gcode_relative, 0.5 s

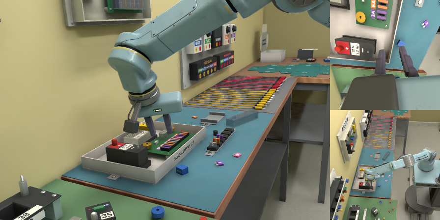R 587 266 101, 0 -35 -94, -93 -34 13, 29. Base. Camera 230 855 342, 47 -84 -27, -88 -47 -6

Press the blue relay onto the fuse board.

G91 G1 X-30.9 Y-7.1 Z-16.2 A-5.0 B-4.4 C-19.3 S28.7
